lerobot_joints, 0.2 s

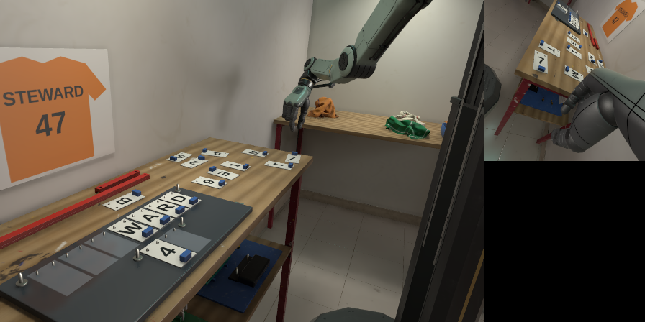R joints 69 38 51 31 -111 -121, 356 -464 74, 0 0 -100, 53 85 0, 18, tips 19 30 149, 20 82 150, 8 53 90, -13 49 79. Torso joints 787. Base. Camera 357 904 381, 15 -93 -33, -98 -18 6
{"j1.pos": 68.6, "j2.pos": 38.2, "j3.pos": 51.1, "j4.pos": 31.0, "j5.pos": -110.7, "j6.pos": -121.2, "grip.pos": 16, "thumb_x.pos": 19.4, "thumb_y.pos": 30.4, "thumb_z.pos": 148.8, "index_x.pos": 20.3, "index_y.pos": 82.2, "index_z.pos": 150.4, "middle_x.pos": 8.1, "middle_y.pos": 52.6, "middle_z.pos": 89.6, "ring_x.pos": -13.2, "ring_y.pos": 48.6, "ring_z.pos": 79.5, "t1.pos": 787.1, "forward.pos": 0.0, "left.pos": 0.0, "turn_left.pos": 0.0}

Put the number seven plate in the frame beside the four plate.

{"j1.pos": 68.7, "j2.pos": 37.9, "j3.pos": 51.9, "j4.pos": 31.1, "j5.pos": -111.1, "j6.pos": -121.1, "grip.pos": 16, "thumb_x.pos": 19.5, "thumb_y.pos": 31.0, "thumb_z.pos": 148.8, "index_x.pos": 20.2, "index_y.pos": 82.0, "index_z.pos": 150.3, "middle_x.pos": 8.0, "middle_y.pos": 52.7, "middle_z.pos": 89.3, "ring_x.pos": -13.4, "ring_y.pos": 48.2, "ring_z.pos": 79.2, "t1.pos": 787.1, "forward.pos": -14.4, "left.pos": -0.3, "turn_left.pos": 2.3}
